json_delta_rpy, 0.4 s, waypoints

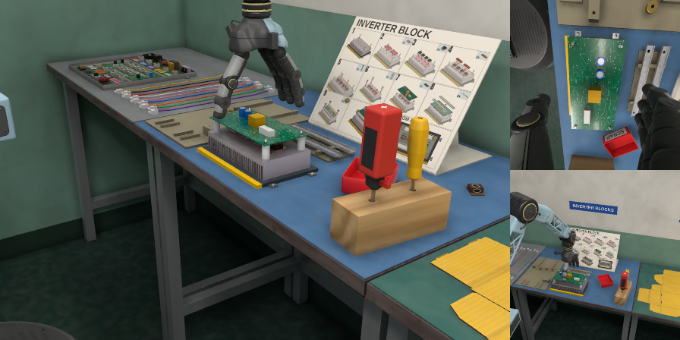R 629 -266 130, 0 0 -100, 100 -10 0, 152, tips 0 -92 176, 30 91 178, 0 89 178, -30 90 178. Base. Camera -87 -1140 457, 58 71 -40, 78 -63 0

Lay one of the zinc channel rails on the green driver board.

{"arm": {"position": {"x": 18.5, "y": -3.6, "z": 6.2}, "rotation": {"roll": 2.1, "pitch": 1.8, "yaw": 18.5}, "grip": 0.85, "thumb": {"thumb_x": 0.0, "thumb_y": 14.9, "thumb_z": 0.3}, "index": {"index_x": 0.0, "index_y": -16.0, "index_z": 0.3}, "middle": {"middle_x": 0.0, "middle_y": -16.1, "middle_z": 0.3}, "ring": {"ring_x": 0.0, "ring_y": -15.1, "ring_z": 0.3}}, "base": {"forward": -0.1, "left": 0.0, "turn_left": 0.0}}
